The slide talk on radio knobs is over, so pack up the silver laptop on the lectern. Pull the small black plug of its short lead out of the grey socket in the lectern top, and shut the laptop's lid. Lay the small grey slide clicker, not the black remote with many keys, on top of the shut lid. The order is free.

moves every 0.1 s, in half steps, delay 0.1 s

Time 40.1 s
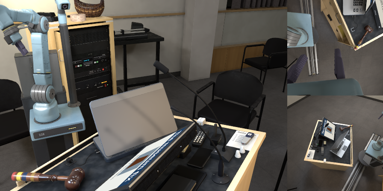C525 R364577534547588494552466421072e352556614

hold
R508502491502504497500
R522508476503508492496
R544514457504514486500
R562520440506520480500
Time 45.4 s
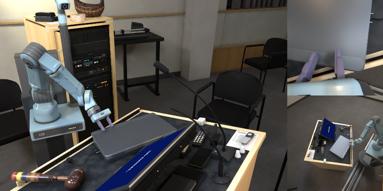C525 R452675515551567447426503433042e375578532

R501512498501500503500
R501512498
R501512498
R501510498
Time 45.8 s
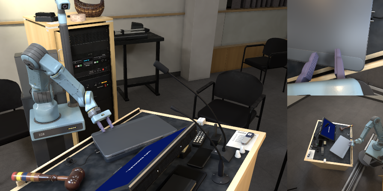C525 R452677515551567446426502432042e376580531

hold
hold
R490496486502496501500
R476480471500494500500e455488500
R460462451498492499500e430478505
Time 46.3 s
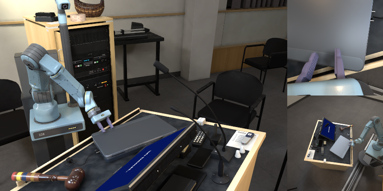C525 R452677515551567447427502432043e374579530

R447456438497492498500e415476510
R436462426495492497500e410482504
R429472421495490497500e407494497
R425482424497492498500e407504490
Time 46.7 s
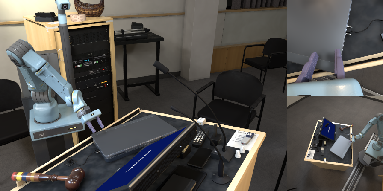C525 R442669503555566449431502428042e357575532

R423490427497494498500
R419500429497494498500
R414508433497494498500
R415512441497496498500
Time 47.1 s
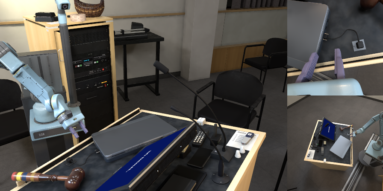C525 R423666485559563451436501423042e337578529

R420514451497498498500
R436514466
R456510479498498499500
R482506491
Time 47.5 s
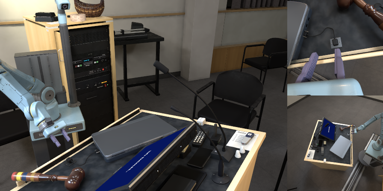C525 R407669475561562450437500422042e319585527

hold
R500502500
hold
hold
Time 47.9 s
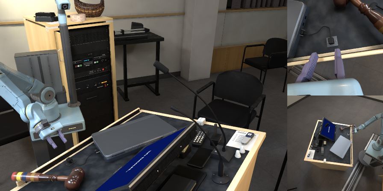C525 R403670474562561451438500422042e316586526

hold
R512512493
R521524485
R530536479
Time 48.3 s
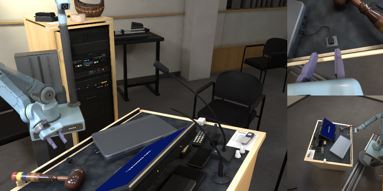C525 R404671473562561451438500422042e317587525

R533540478500502500500
R533538478
R528532482500502500495
R523526486
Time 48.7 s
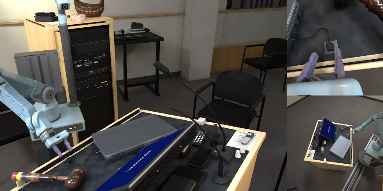C525 R411679468562561450437500422042e322594516

R521522490500500500489
R515518495
R511514498
hold
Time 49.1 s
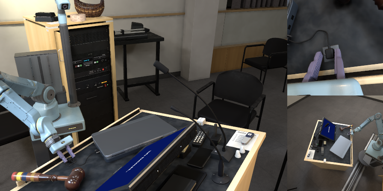C525 R415684466561561450437500422031e326599511

R503502499
hold
R500500500500500500468
hold
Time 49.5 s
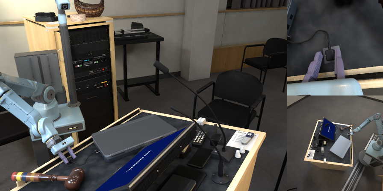C525 R416685466561561450437500422031e327600510

hold
hold
hold
hold
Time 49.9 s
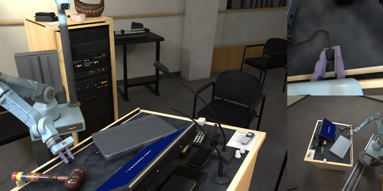C525 R416685466561561450437500422019e327600511

hold
hold
R497490501
R497478501
R495464504
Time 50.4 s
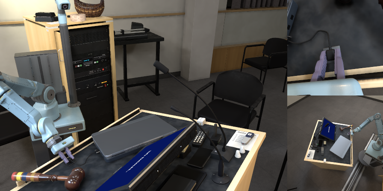C525 R416684466561561450437500422018e327600511

R503464502
R524474496
R546488491
R552500488
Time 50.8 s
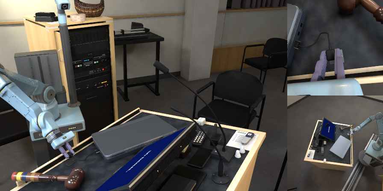C525 R419677466561561450437500422018e329594515

R548506488
R531520492
R516532494
R505530496
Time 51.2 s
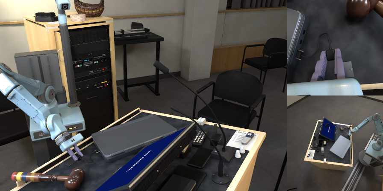C525 R428679463561561450437500422018e339595511

R504522498
R503512499
hold
hold
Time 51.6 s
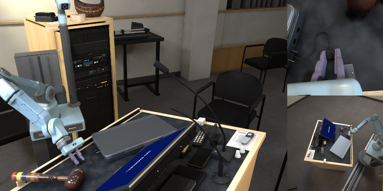C525 R429684463561561450437500422018e339600508

R499500502500500500517
hold
R500500500
hold
R500498500501500498504
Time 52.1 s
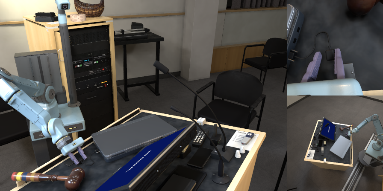C525 R428684463561561450437500422033e339600508

R494482501501502498500
R491460504501506498507
R499432509499516497500e520436546
R512414510499526494507e541420562
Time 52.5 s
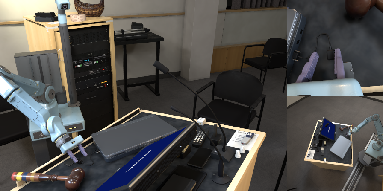C525 R427680463561561449436501424046e338597511

R530408512498532492500
R541412510498534492505
R551418506497532493500
R553426506497530493500
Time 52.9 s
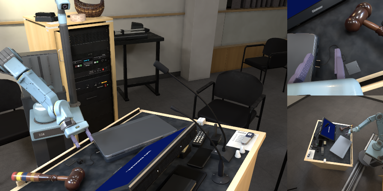C525 R433661465551557436420504440058e350580525

R541446503499524494500
R526466500499516497500
R513484499
R506496499500502500503
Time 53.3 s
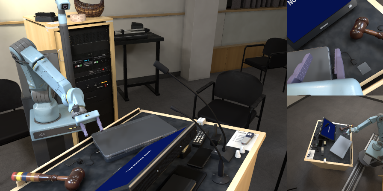C525 R442648466541554427411507455058e363573535

R501500498500500500503
hold
hold
hold
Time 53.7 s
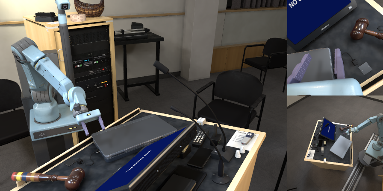C525 R443648466541554426411507456061e364573535

hold
B500503499
B500507499
B500513498
B500518496
B500524495
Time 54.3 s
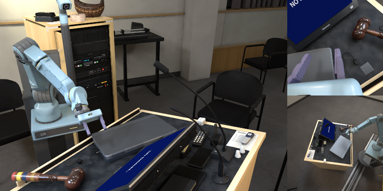C525 R445648466540554426411507456061e366573536

B500529495
B500533494
B500538493
B499542492
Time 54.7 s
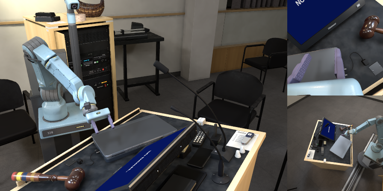C525 R454648469539554426410507457061e376573540

B499546491
B499551490
B498554489
B498557488
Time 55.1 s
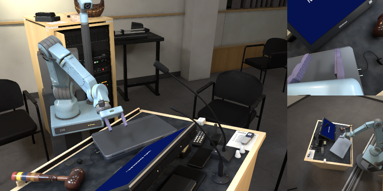C525 R469648474537554425409507460061e393573547

B497560488
B496563488
B496566488
B495567487
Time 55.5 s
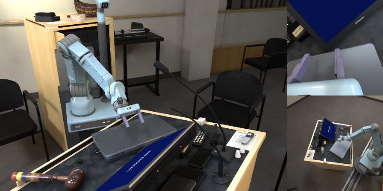C525 R488648481534554423407507463061e415573556

B494568486
B493569486
B492571486
B492570487
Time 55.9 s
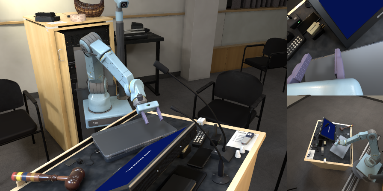C525 R510648488531554422406507467061e440573567

B492569486
B490569486
B489568486
B490567487
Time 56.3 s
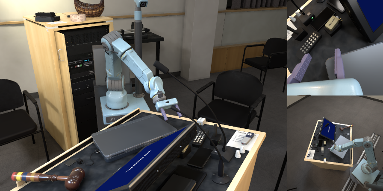C525 R532648496528554421404507471061e466573578

B489566487
B488564487
B488561488
B488558488
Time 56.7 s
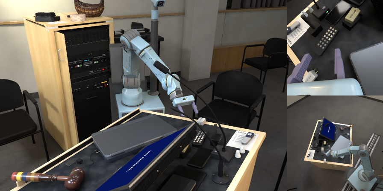C525 R551648503525554420404507475061e490573588

B488555489
B489552489
B489547490
B489544491
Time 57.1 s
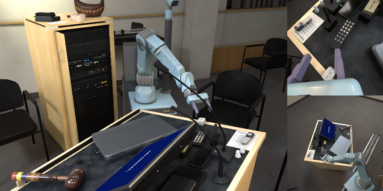C525 R571648511522554419403507478061e511573597

B491540492
B491536493
B491531494
B493526494
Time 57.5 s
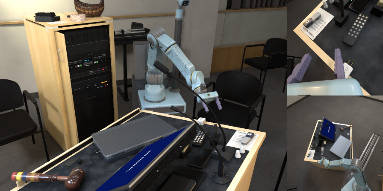C525 R584648516520554418402507481061e526573604

B495521495
B495517496
B496512498
B498508499
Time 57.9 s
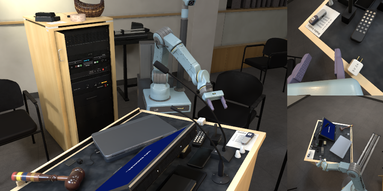C525 R591648519518554418402507482061e534573608

hold
hold
hold
hold
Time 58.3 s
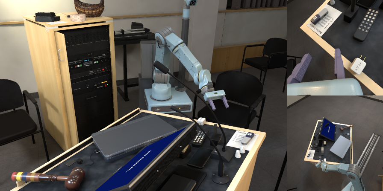C525 R593648520518554418402507483061e536573609

hold
hold
R509502484501506498500
R518504466501512496500
R531506442502520494500
